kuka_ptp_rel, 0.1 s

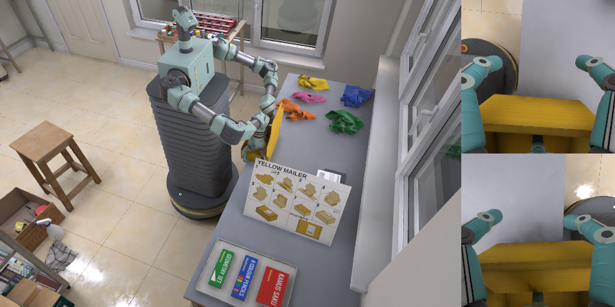R joints 80 20 -114 99 105 -102 -32, 442 -148 789, 0 -33 -94, -86 49 -17, 119, tips 0 -61 148, 40 23 147, -82 48 138. L joints 65 21 -92 98 110 -130 -18, 432 140 788, -3 36 -93, 82 55 18, 139, tips 0 63 147, 53 -30 147, -94 -55 131. Torso joints 385. Base. Camera 752 -1171 2036, -27 61 -75, 93 37 -3

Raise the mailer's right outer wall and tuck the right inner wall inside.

R: GRIP(101.4)
R: SET_index({index_x -0.4, index_y -1.3, index_z 0.0})
L: PTP_REL {A1 0.00, A2 0.07, A3 0.00, A4 0.08, A5 0.00, A6 0.00, A7 0.02}
L: GRIP(89.9)
L: SET_thumb({thumb_x 0.0, thumb_y -12.4, thumb_z -1.3})
L: SET_index({index_x -14.2, index_y 8.4, index_z -5.0})
L: SET_middle({middle_x 12.8, middle_y 7.1, middle_z 5.8})
